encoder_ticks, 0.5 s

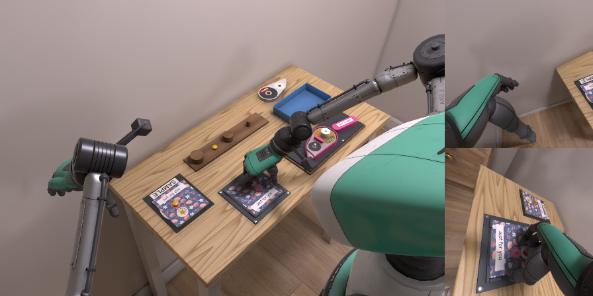R joints -35 110 15 121 102 -20 -22, 428 -245 813, 1 0 -100, 63 77 0, 19, tips 17 23 107, 17 71 108, 6 44 74, -10 41 64, -22 40 58. L joints 92 39 -61 99 58 -93 50, 584 133 1064, 0 0 -100, -100 0 0, 96, tips 15 12 123, 21 -106 124, 4 -106 125, -13 -107 122, -28 -104 102. Torso joints 219. Base. Camera 113 349 1682, 40 -55 -73, -81 -58 -1
1646,3295,2218,3419,3206,1819,1799,19,17,23,107,17,71,108,6,44,74,-10,41,64,-22,40,58,3097,2493,1353,3174,2704,989,2622,96,15,12,123,21,-106,124,4,-106,125,-13,-107,122,-28,-104,102,219,0,0,2048

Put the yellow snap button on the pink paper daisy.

1737,3256,2199,3443,3210,1744,1806,19,17,24,107,17,71,108,6,44,74,-10,40,65,-21,39,59,3096,2492,1353,3174,2703,989,2622,96,15,12,123,21,-106,124,4,-106,125,-13,-107,122,-28,-104,102,219,0,0,2048
